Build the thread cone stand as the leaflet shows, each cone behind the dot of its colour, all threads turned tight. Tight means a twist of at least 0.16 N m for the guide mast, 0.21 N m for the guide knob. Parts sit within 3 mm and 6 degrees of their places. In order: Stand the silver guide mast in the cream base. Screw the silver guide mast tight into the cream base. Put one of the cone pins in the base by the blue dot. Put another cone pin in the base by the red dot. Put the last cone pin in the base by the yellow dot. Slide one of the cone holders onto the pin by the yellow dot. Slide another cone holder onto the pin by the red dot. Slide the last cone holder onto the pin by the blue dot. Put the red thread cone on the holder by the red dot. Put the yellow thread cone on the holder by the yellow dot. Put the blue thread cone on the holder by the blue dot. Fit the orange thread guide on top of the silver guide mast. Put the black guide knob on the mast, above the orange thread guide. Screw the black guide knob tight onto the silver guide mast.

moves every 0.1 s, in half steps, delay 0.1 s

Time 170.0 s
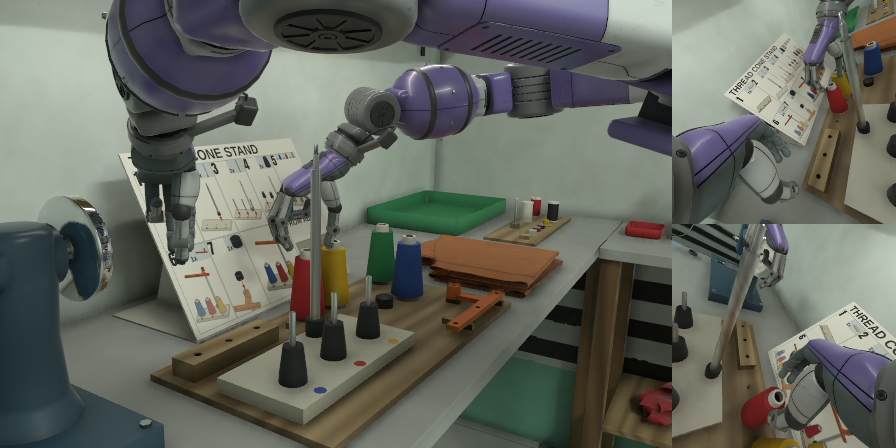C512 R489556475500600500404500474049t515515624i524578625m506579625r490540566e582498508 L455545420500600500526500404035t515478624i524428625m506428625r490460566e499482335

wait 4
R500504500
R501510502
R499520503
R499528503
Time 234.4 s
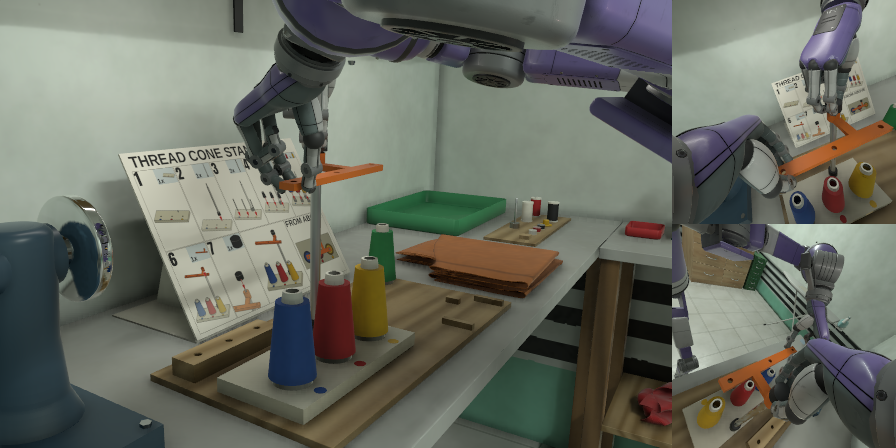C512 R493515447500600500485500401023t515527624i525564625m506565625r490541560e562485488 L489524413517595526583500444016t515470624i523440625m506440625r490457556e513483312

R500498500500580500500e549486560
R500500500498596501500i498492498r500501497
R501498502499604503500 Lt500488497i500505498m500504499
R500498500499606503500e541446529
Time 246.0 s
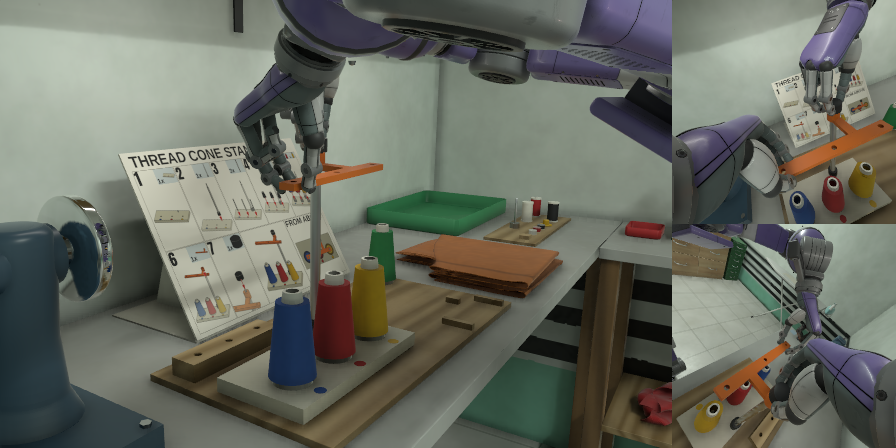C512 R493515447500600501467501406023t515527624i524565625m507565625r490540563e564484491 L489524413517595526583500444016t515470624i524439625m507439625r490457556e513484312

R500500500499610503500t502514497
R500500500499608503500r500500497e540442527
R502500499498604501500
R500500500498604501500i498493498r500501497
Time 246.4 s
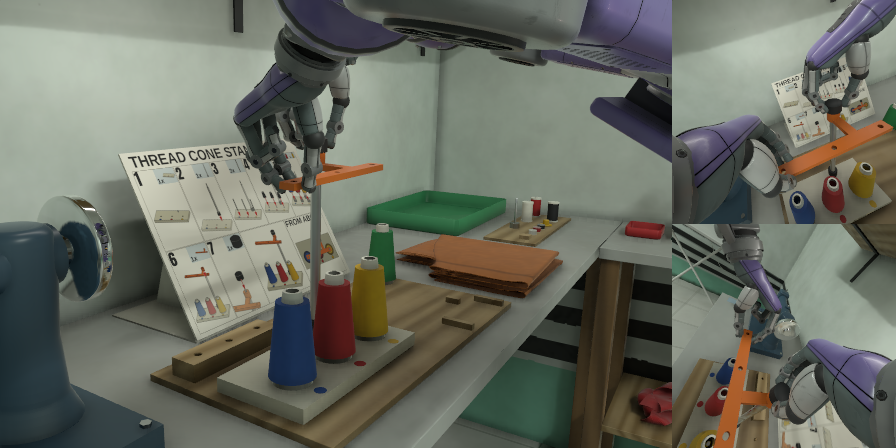C512 R493515447500600501408501461022t514527624i524565625m506565625r490540559e575473501 L489524413517595526583500444016t515470624i524439625m507439625r490457556e513484312

R500500500498608501500
R500500500499610503500e474446451
R500500500501610502500t503513496r500501499
R499500498500608500500
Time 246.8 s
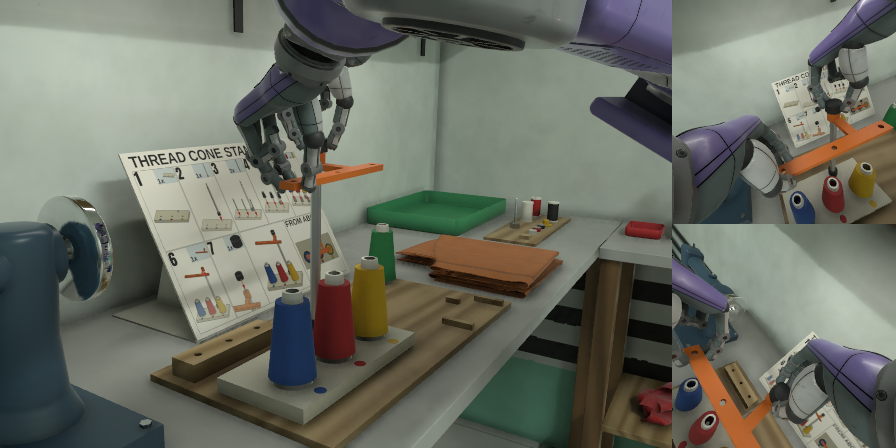C512 R493515447500600501406500535022t515528624i524565625m506565625r490542557e570463492 L489524413517595526583500444016t515470624i524439625m507439625r490457556e513483312

R499500498500606500500e450476415
R501498497501588502500i499492498r499501499
R501498497501568502500t502511497i499493498m500494498
R502498499500540500500t501505499i499497499m500498499r501500500e478516473
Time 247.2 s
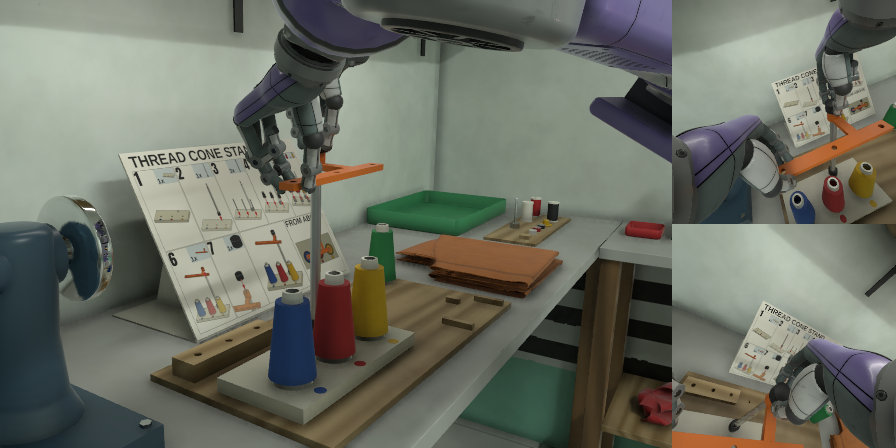C512 R493515446500600501444499583023t515527624i524565626m506565625r489543556e562460478 L488524413517595526583500444016t515470624i524439625m507439625r490457556e513483312

R502498499500520500500t500499500i499500500m500501500r501499501
R502500499500492500500t500499500i500501500m500501500
R500500500500466500500t500498500i500501500m500501500
R500500500499434498500t500498500i500502500m500502500e526518558
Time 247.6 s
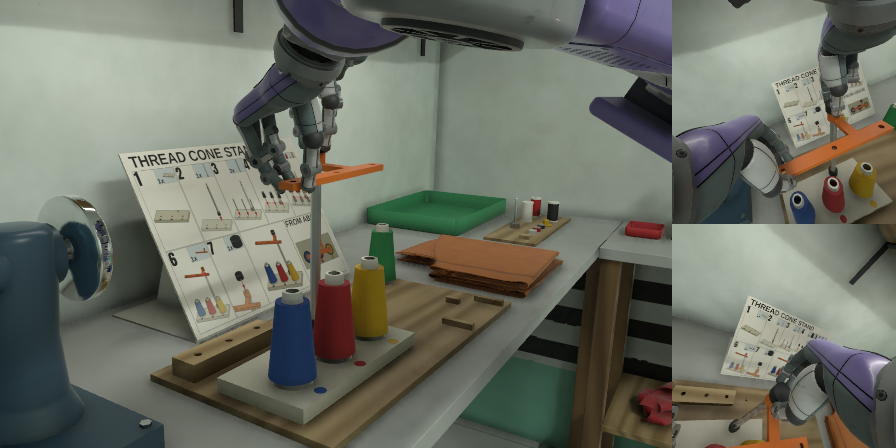C512 R493515446500600501443499582027t515526624i524567626m506567626r490542557e561462479 L489524413517595526583500444016t515470624i524439625m507439625r490457556e513483312

R500500500499410498500t500498500
R501502502499396498500t500499500i500501500
R501500502499394498500i500502500m500501500r500500501
R499500503497392499500r500499505e546540567
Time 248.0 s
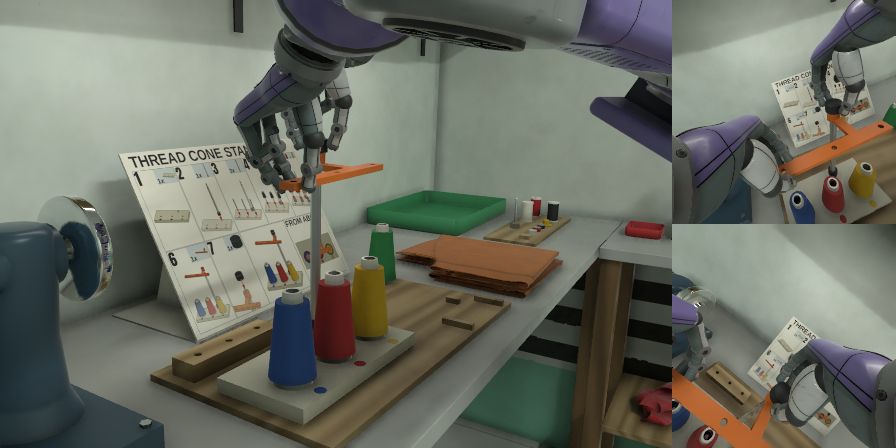C512 R494515446501600501404500528030t515524624i524569626m506569626r490542557e570469494 L489524413517595526583500444016t515470624i524439625m507439625r490457556e513483312

R498500501497392499500r500499505
R498500501498394501500r500499506
R498500501500396500500r500499504
R498502501499396498500m501500500r500499503
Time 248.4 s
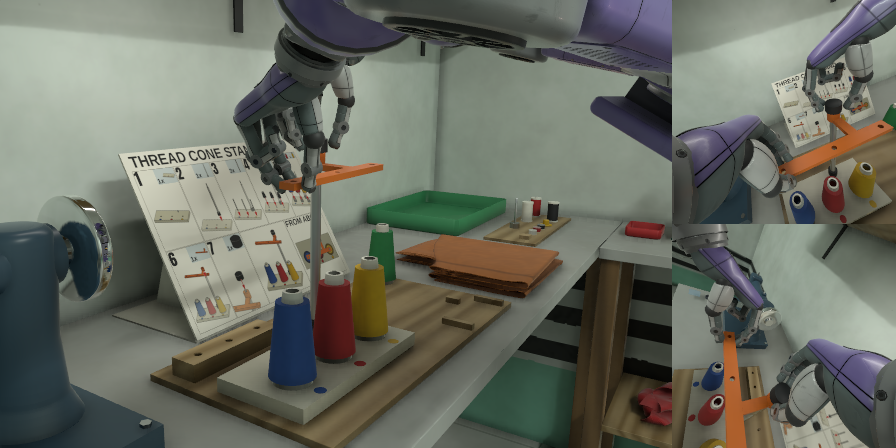C512 R493515447500600501410501456031t515524624i524570626m506569626r491540564e574478501 L489524413517595526583500444016t515470624i524439625m507439625r490457556e513483312

R498502501499394498500
R500502500499392498500e458526460
R500500500500392500500i500497500m500498500r499500501
R499498498498406501500t500504501i500493500m500494500
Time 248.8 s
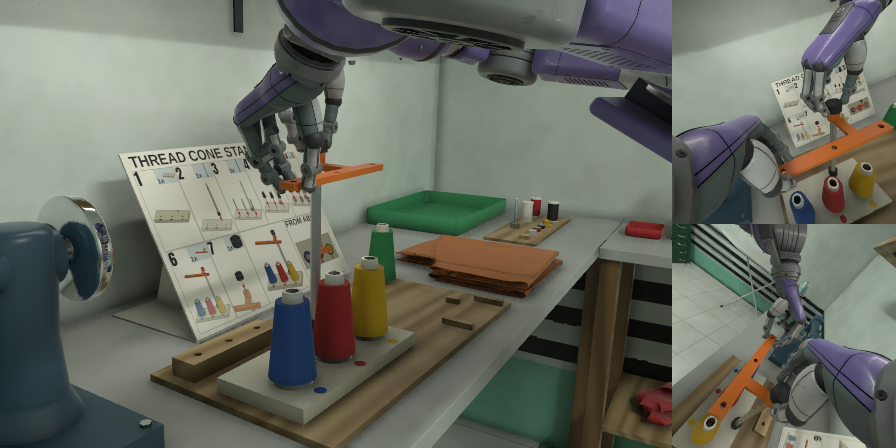C512 R493515447500600501464501407030t515524624i524569626m507569626r490540566e565484494 L489524413517595525583500444016t515470624i524439625m507439625r490457556e513484312

R499498498498430501500
R500500500500460500500t500505500i500493500m500494500
R500500500503482501500t500504499i500497499m500498499
Rt500509497i499495498m500496498r500501499
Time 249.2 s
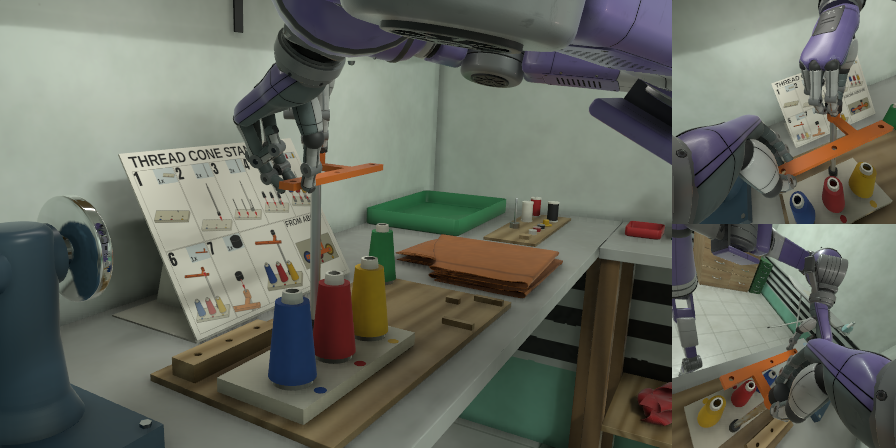C512 R493515446500600500497500400024t515525625i524564626m506564626r490540566e559485485 L489524413517595526583500444016t515470624i524439625m507439625r490457556e513484312

Rt501515496i499493497m500494497r501500497
Rt501517495i499492497m499493497
R500500500500514500500t501516496r500500497e510494515
R501500502500532500500i498492498r500500497
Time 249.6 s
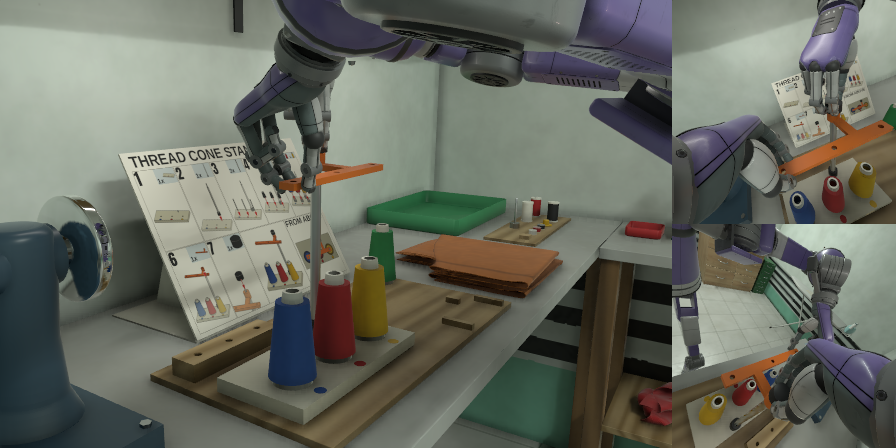C512 R493515446500600500494500400022t515527624i525564625m506564625r490540563e560484486 L488524413517595526583500444016t515470624i524439625m507439625r490457556e513484312

R501500502500560500500m500494498r500500497
R501500502500586500500
R501500502500602500500r500501497e564476567
R501500502501608502500
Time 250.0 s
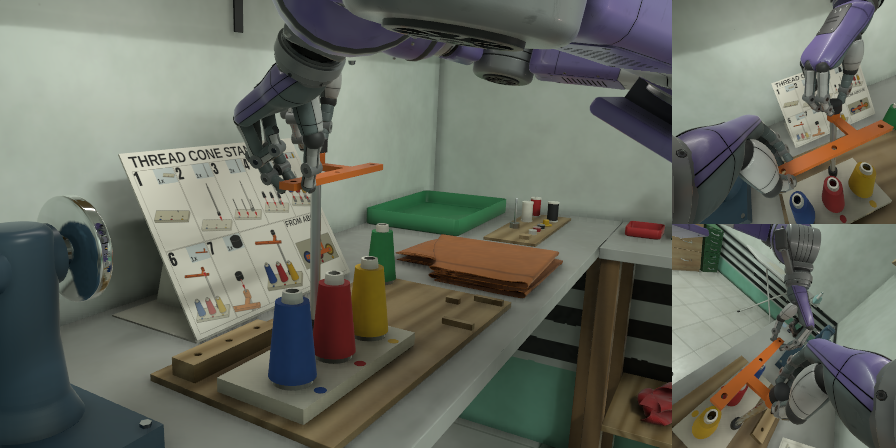C512 R493515447501600501444501417022t514527624i524564626m506564625r490540559e569482497 L489524413517595526583500444016t515470624i524439625m507439625r490457556e513484312

R501500502501606502500
R500500500499604503500m500493497r500501498
R500500500499604503500
R502500499501604502500
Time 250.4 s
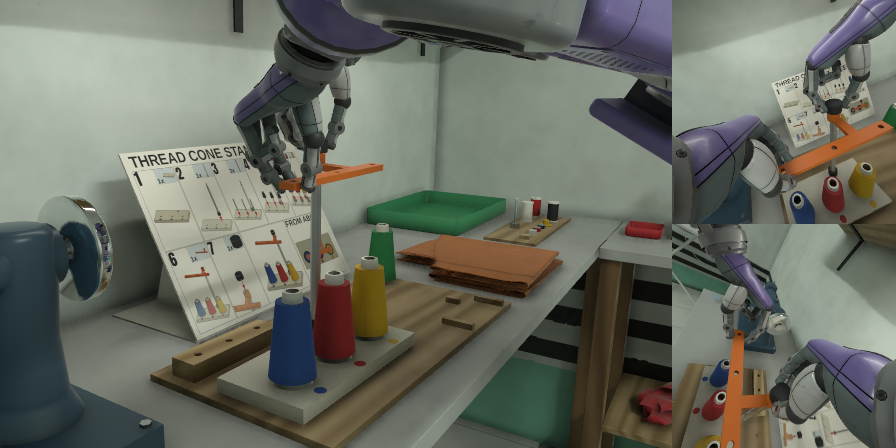C512 R493515447500600500403500475022t514527624i524564626m506564625r490542557e575472500 L489524413517595526583500444016t515470624i524439625m507439625r490457556e513484312

R500500500500608500500r499501499e478442455
R500500500501608502500
R500500500503606501500
R500500500503608501500e451472417
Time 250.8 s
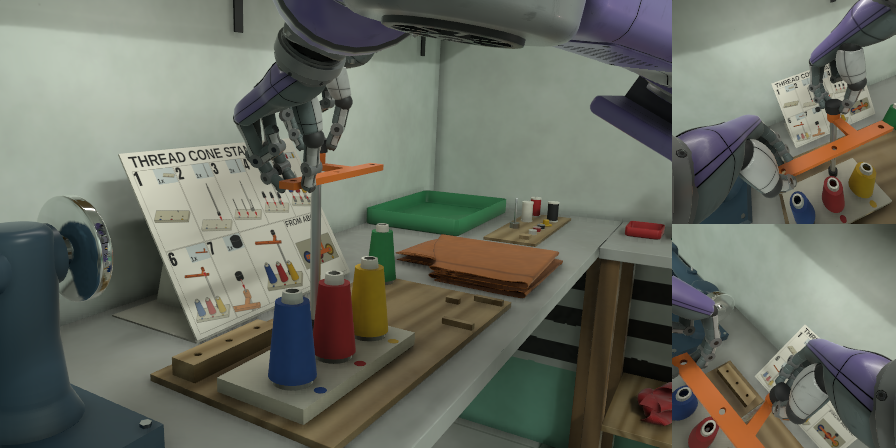C512 R493516447500600500411500546022t514528624i524564626m506565625r489543556e569462490 L489524413517595526583500444016t515470624i524439625m507439625r490457556e513483312

R502498499502594499500
R502498499502570499500t504514497
R502498499500544500500t502507499i499496499m500496499
R502498499500524500500t499500500i499500500m499500500
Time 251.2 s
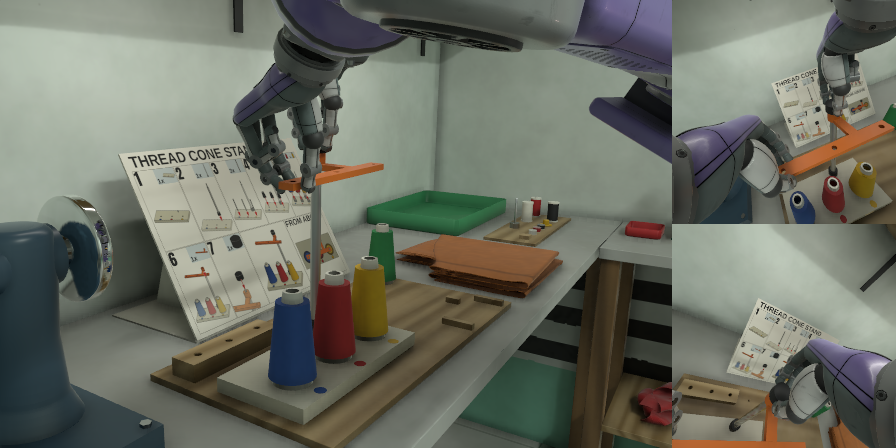C512 R493516447500600500447500585022t514527625i524564626m506565625r489543556e562461477 L488524413517595526583500444016t515470624i524439625m507439625r490457556e513483312

R502500499500498500500t500499500i500501500m500501500
R500500500502472499500t500498500i500501500m500501500
R500500500500442500500t500498500i500502500m500502500e521520552
R500500500499414498500t500497500i500503500m500503500
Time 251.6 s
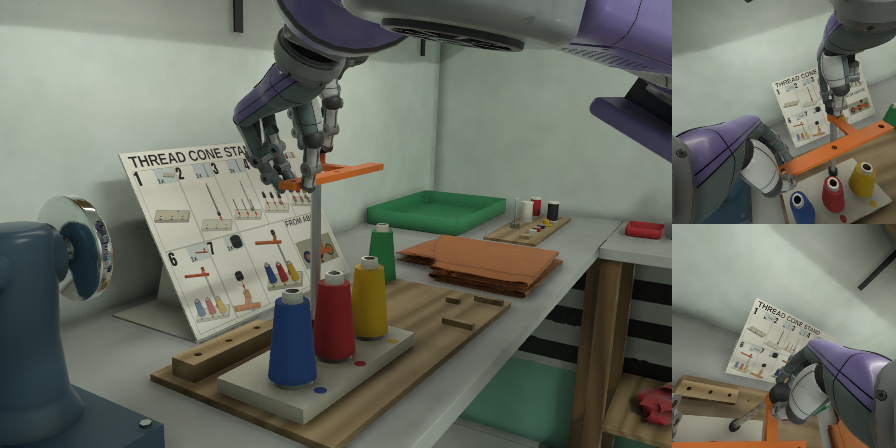C512 R493515446500600500433500574027t514525625i524567626m506567626r489543556e563462482 L489524413517595526583500444016t515470624i524439625m507439625r490457556e513483312

R501502502499398498500m500503499
R501500502500392500500r500500501
R501500502500392500500t501500500i500501500r500498505e545534565
R499500503499394498500i500501499r501499505
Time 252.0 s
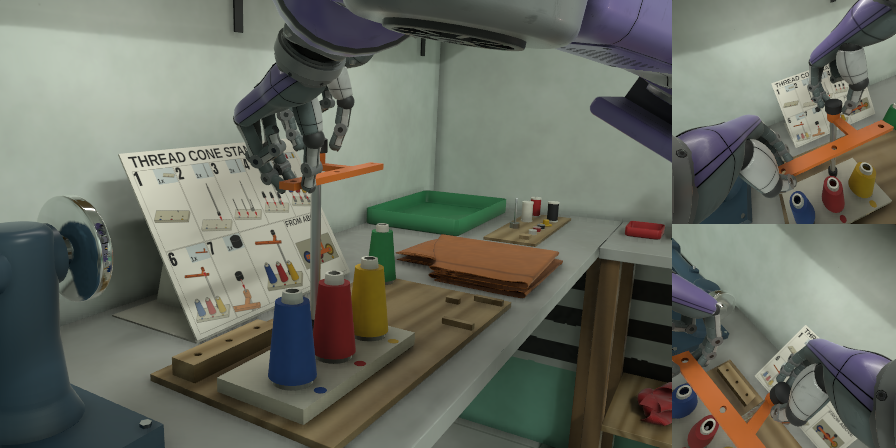C512 R494516446500600501401500511032t514523625i524569626m506570625r489542558e572469497 L489524413517595526583500444016t515470624i524439625m507439625r490457556e513483312

R498500501499394498500r501499505
R498500501497394499500r500499505
R498500501497394499500m501500500r500499505
R498502501497396499500
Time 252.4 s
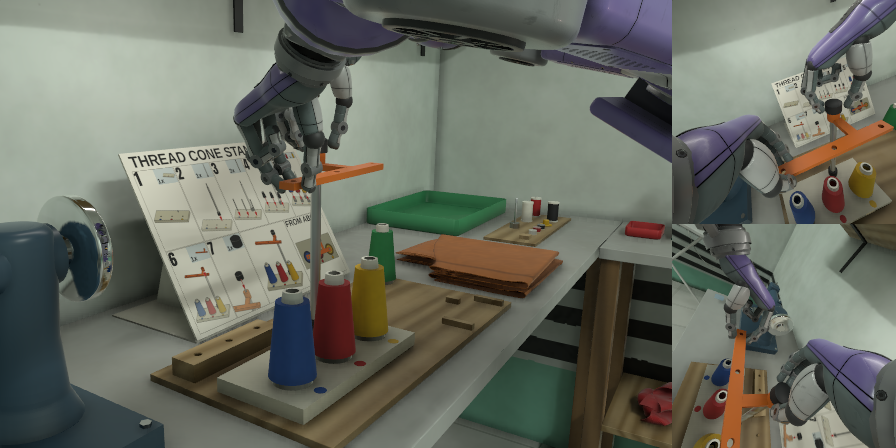C512 R493515447501600501419501441032t514523625i524570625m506570625r490540565e573480501 L489524413517595526583500444016t515470624i524439625m507439625r490457556e513483312

R497502499500392500500e453532458
R497500499500392500500
R499498498500402500500t501506500i500496501m500496501e443502428
R502502499500426500500
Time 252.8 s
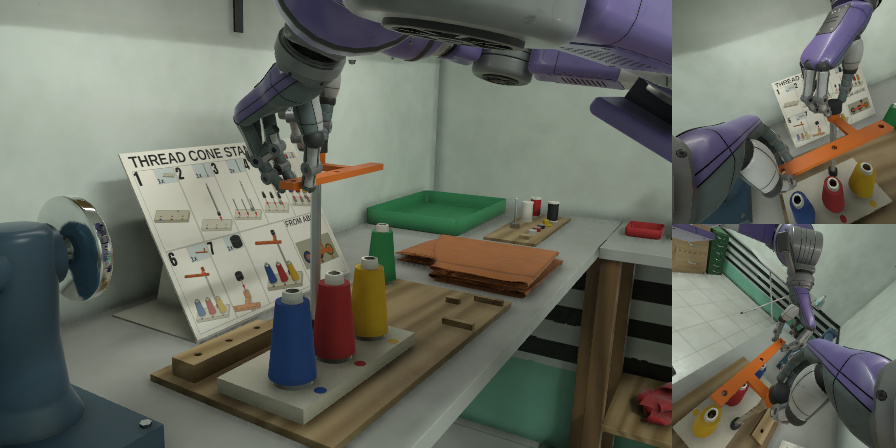C512 R493516447501600500479500402030t515525625i524569625m507569625r490540566e563484490 L489524413517595526583500444016t515470624i524439625m507439625r490457556e513483312

R500500500501452502500t500501500i500495500m500495500
R500500500500476500500i500493499m500494499
R500500500502500499500i500493499m500499499
R500500500502524499500t500505499i499498500m500499500
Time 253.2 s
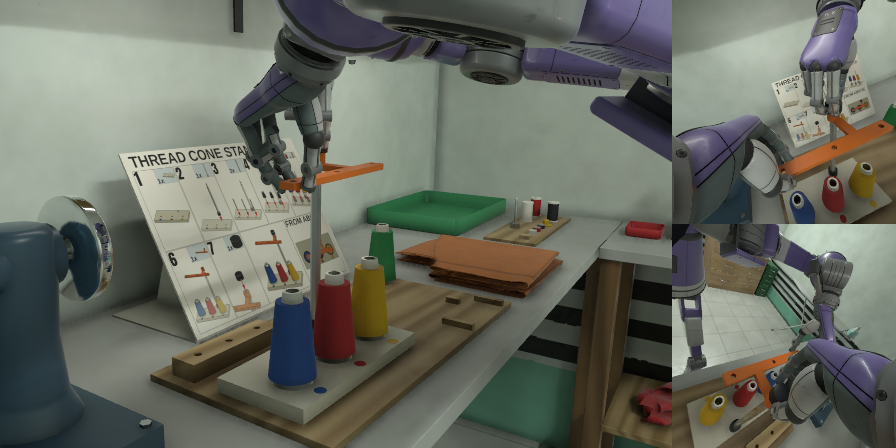C512 R493515446500600500500500400025t515524625i525563626m507564625r490540566e559484484 L489524413517595526583500444016t515470624i524439625m507439625r490457556e513483312

R499500503503554501500t501511498i499498499m500497499r500500499e538498555
R500500504501584502500t501514497i499496499m499495499r500500497
R501500502501602502500t502512497i499495498m499495498
R501500502499610503500t502512497i498493498m500494498r500500497e560466560
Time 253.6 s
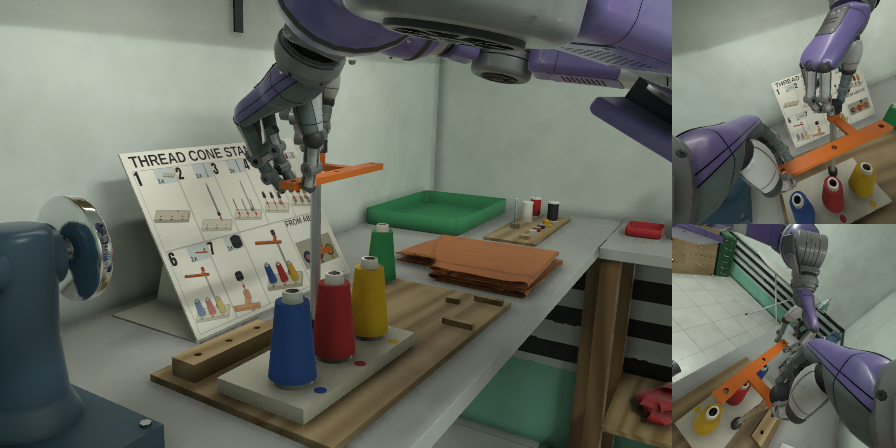C512 R493516447500600501450501413022t514527624i524564626m506565626r490540563e568483496 L489524413517595526583500444016t515470624i524439625m507439625r490457556e513483312

R500500500499608503500t503513497m500493497r500500497
R501500502499606503500t503515496i498492498m500492497e535436516
R501500502501606502500r500500497
R500500500500606500500
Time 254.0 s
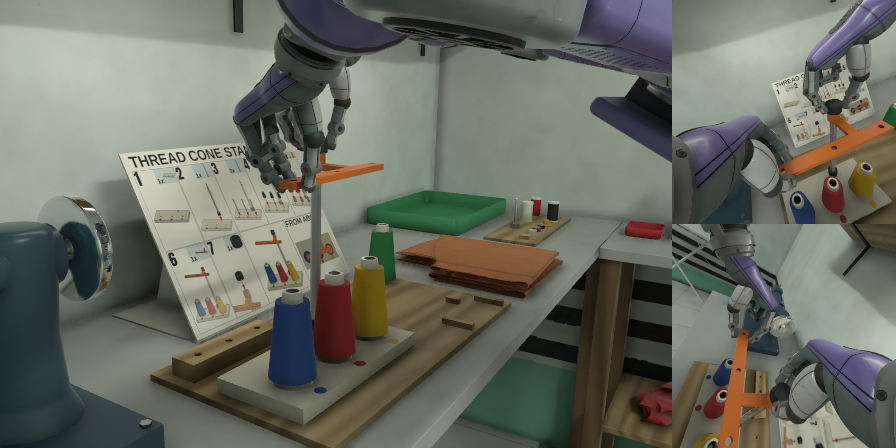C512 R493516447500600500405500469022t514528624i524564626m506565625r490540560e575471500 L489523413517595526583500444016t515470624i524439625m507439625r490457556e513483312

R500500500501608502500t503514496r500501497e481440456
R500500500501608502500
R500498500501610502500e458456427
R500498500501610502500r500501499
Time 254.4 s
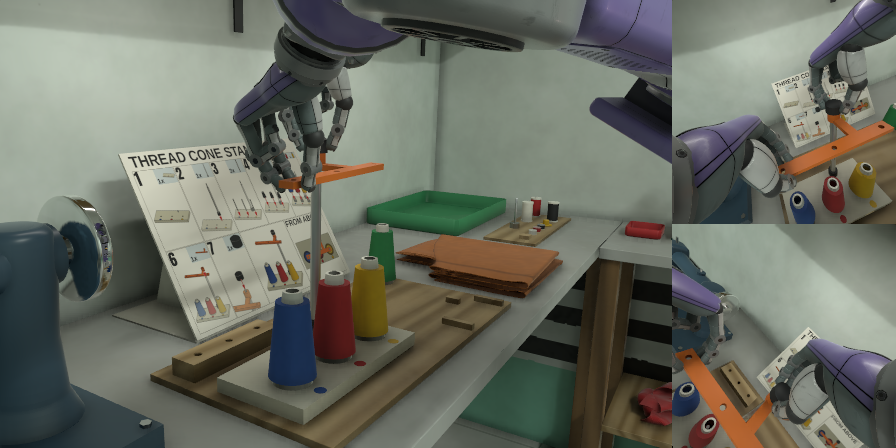C512 R493516446500600499410500543022t514528624i524564626m506565625r490541557e570461490 L489523413517595526583500444016t515470624i524439625m507439625r490457556e513483312

R500498500503598501500
R503498501502578499500e463490433
R503498501502552499500t503508498i499496498m500495498
R502498499500528500500t500501500i500499500m500499500
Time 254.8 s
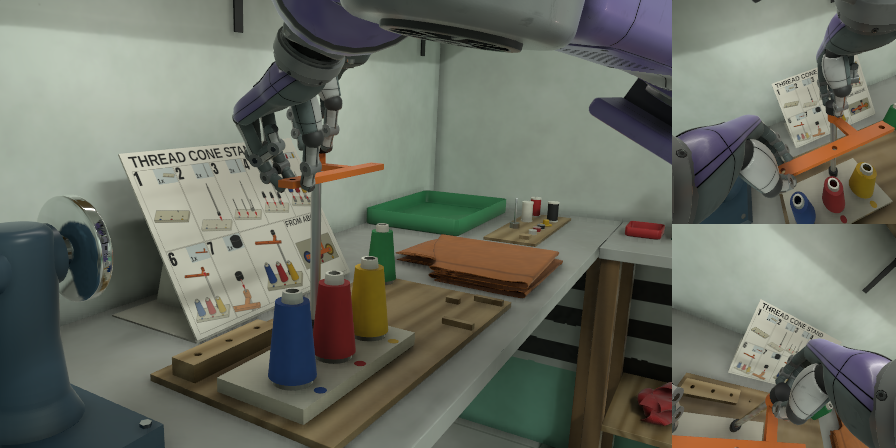C512 R493516446500600500445500584023t513527624i524564626m507565626r490542557e562459477 L488523413517595526583500444016t515469624i524439625m507439625r490457556e513483312

R502498499500504500500t500499500i500501500m500501500e495508498
R502500499500480500500t500499500i500501500m500501500e507512523
R501500502501452497500t500498500i499502500m500502500
R501500502499424498500t500497500i499502500m500502500
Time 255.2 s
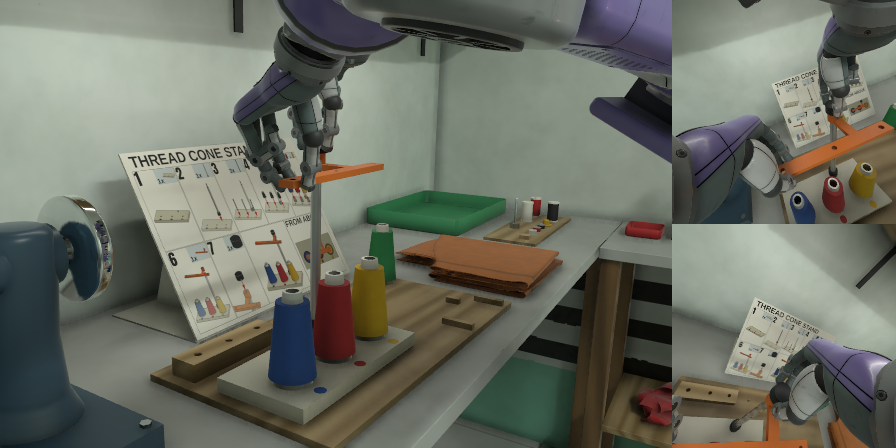C512 R493516446500600501437500577027t513526624i524567626m507568626r490542557e563461480 L488523413517595526583500444016t515469624i524439625m507439625r490457556e513483312

R501500502499406498500i500503500m500503500
R501502502500400500500r500499501
R498500501500398500500t501500500i500502500r500499503
R498502501499396498500m500500499r500499505
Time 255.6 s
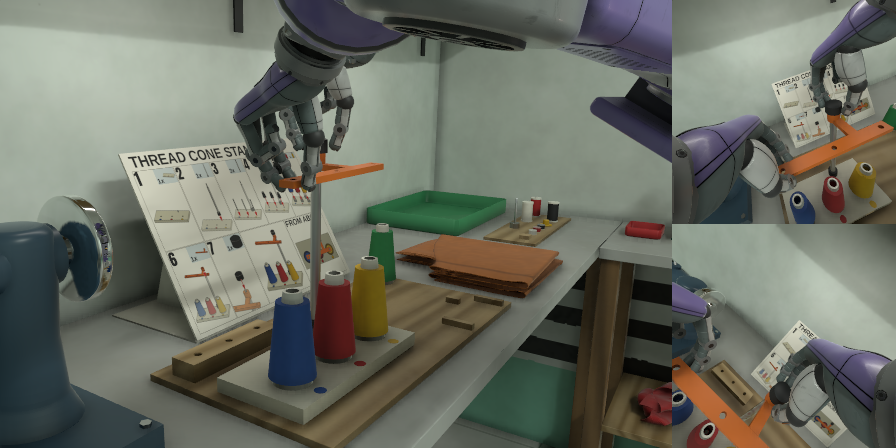C512 R493516446500600501402500520032t513523624i524570626m507571626r490541558e571466495 L489523413517595526583500444016t515469624i524439625m507439625r490457556e513483312

R498500501499398498500t502500500r500499506e528544544
R499500503497398499500i500500499r500499505
R498500501497400499500r500500504
R498502501497396499500r500500502
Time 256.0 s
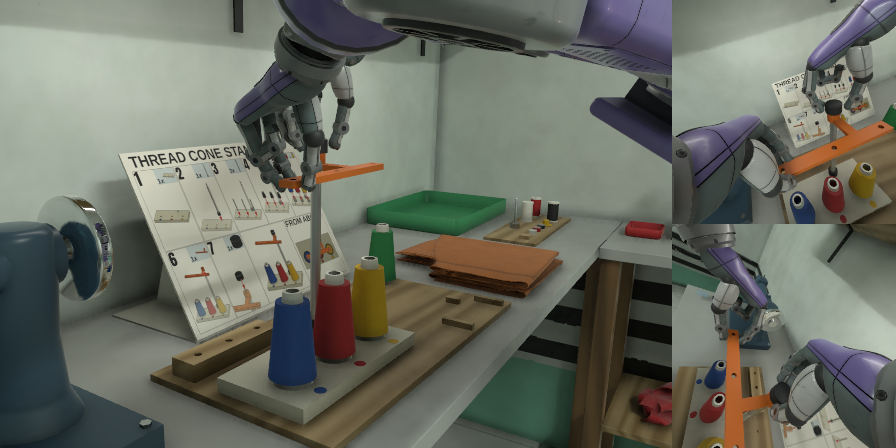C512 R493516447501600501412501452032t515523624i524570625m507570625r490540565e574476501 L489523413517595526583500444016t515469624i524439625m507439625r490457556e513484312

R498502501500396500500
R500500500500398500500e452526457
R500500500500406500500t500505500i500496500m500495500r500500501
R499498498500428500500
